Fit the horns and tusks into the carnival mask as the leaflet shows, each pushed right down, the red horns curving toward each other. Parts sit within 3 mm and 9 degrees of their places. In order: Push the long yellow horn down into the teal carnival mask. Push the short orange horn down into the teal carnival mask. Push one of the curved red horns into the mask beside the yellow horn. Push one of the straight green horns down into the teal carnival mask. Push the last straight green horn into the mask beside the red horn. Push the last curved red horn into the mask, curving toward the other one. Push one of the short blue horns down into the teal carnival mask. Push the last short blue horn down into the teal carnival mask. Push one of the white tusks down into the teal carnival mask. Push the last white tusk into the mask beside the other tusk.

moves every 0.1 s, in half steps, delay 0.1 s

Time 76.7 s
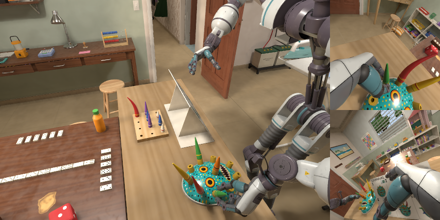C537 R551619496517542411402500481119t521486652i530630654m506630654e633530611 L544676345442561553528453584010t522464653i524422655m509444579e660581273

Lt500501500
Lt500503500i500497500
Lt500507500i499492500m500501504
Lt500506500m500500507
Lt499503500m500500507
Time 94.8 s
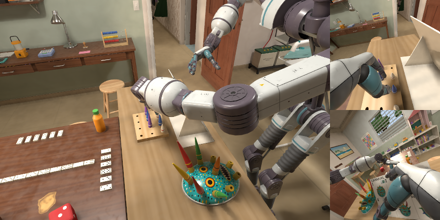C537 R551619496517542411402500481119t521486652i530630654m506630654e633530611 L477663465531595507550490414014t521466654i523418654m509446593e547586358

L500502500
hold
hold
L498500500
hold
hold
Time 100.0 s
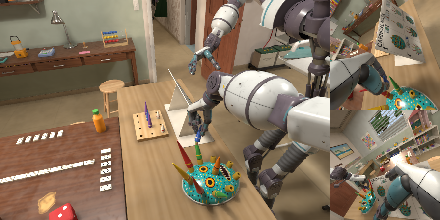C537 R551619496517542411402500481119t521486652i530630654m506630654e633530611 L533647399505595469569475432001t521456653i524425654m509445579e585557294

L549552508491498484500
L547554510493496484500
L547552510495496485500
L539542508495496487500
L529532506496498491500e487512514
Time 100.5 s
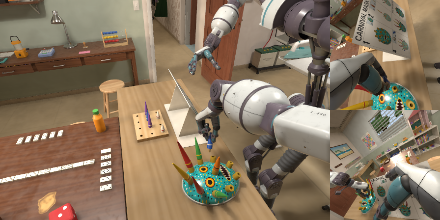C537 R551619496517542411402500481119t521486652i530630654m506630654e633530611 L545659402518592465567462436002t522456653i524425654m509444579e581564298

L516518503
hold
hold
hold
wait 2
L500502498504500501500
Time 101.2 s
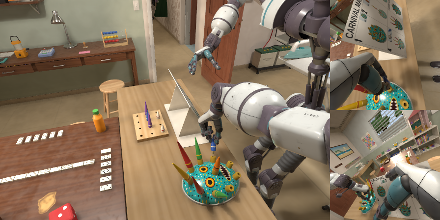C537 R551619496517542411402500481119t521486652i530630654m506630654e633530611 L547662402520591464566460436002t522456653i524425654m509444579e580565299

L502506492506500501500
L504508489506502501500
L502508488506502501500
L500508492
L499510494
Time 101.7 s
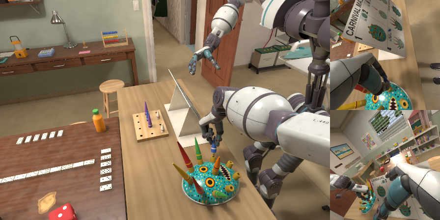C537 R551619496517542411402500481119t521486652i530630654m506630654e633530611 L547664400518593468566464434002t522456653i524425654m509444579e585566296

L499512496
L499512494
hold
L500502498502500500500
hold
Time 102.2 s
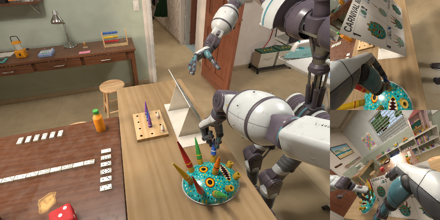C537 R551619496517542411402500481119t521486652i530630654m506630654e633530611 L547666399518593468566464434002t522456653i524425654m509444579e586567295

hold
hold
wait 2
L502500500
hold
hold
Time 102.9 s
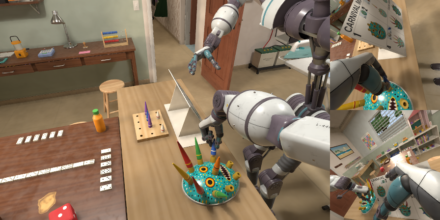C537 R551619496517542411402500481119t521486652i530630654m506630654e633530611 L547666399518593469566465434002t522456653i524425654m509444579e586568295

hold
L499506496
L499512494
L498516491
L498514491t501491497i501510497
Lt500497499i500503499
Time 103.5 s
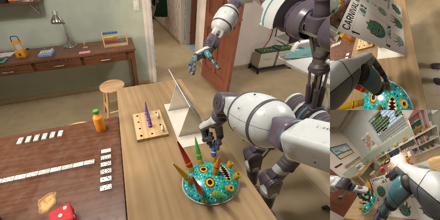C537 R551619496517542411402500481119t521486652i530630654m506630654e633530611 L547668398518593469566465434002t522457653i524425654m509444579e587569294

Lt500501500i500499500
L500504498
Lt500501500i500499500
Li500499500
Lt501503500i500497500
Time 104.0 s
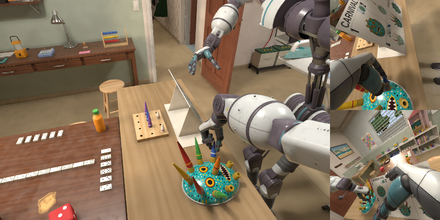C537 R551619496517542411402500481119t521486652i530630654m506630654e633530611 L547669397518593469566465434005t522459653i524423655m509444579e587569294

Lt500507500i499494500m500501503
Lm500502505
Li499498500m500500507
L498500500t499502500m500499506
L487492505501500496500i500501500m500499505
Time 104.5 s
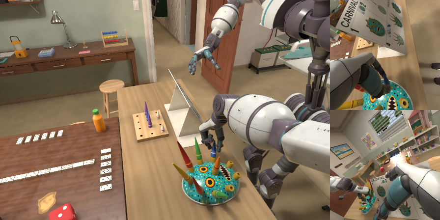C537 R551619496517542411402500481119t521486652i530630654m506630654e633530611 L547669397518593468566465434014t522465653i523417655m509445585e587569294

L473480513504500493500m500499504
L450464522509500488500m500500503e472472519
L435454529511500484500m500500503e464466527
L419446538512500482500
L411448543512498482500
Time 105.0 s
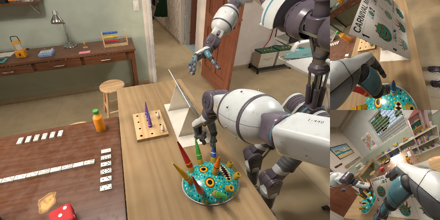C537 R551619496517542411402500481119t521486652i530630654m506630654e633530611 L537661402527593474562463431014t521466653i523418655m509445591e579563300

L410460551511500484500m500501502
L409472557509502488500
L410488561504502491500e434504574
L409500565501502494500e434506582
L410506567500504498500e439512585
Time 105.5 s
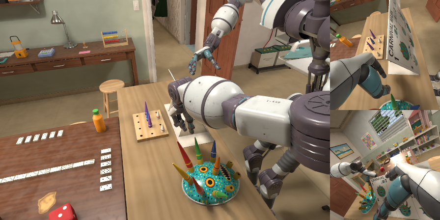C537 R551619496517542411402500481119t521486652i530630654m506630654e633530611 L514653415538590480557460428014t521466653i523418655m509446593e563563316

L410506567502504498500e445516589
L411508565502504498500
L411510565500504498500
L411510565500504500500
L410510567500504500500
